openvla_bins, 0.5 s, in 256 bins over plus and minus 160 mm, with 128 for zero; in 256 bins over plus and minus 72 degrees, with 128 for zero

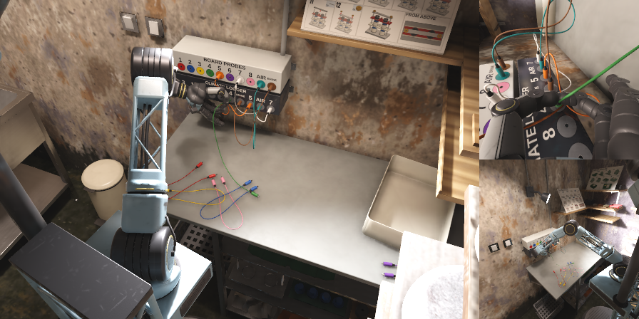R -49 -230 1616, 94 23 27, -35 54 77, 0, tips 0 -12 154, 30 95 177, 0 9 156, -30 103 173. Base. Camera 1239, -2 -70 -72

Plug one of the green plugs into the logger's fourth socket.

120 136 119 129 127 127 0 128 114 135 128 142 121 128 148 140 128 138 121 129 128 128
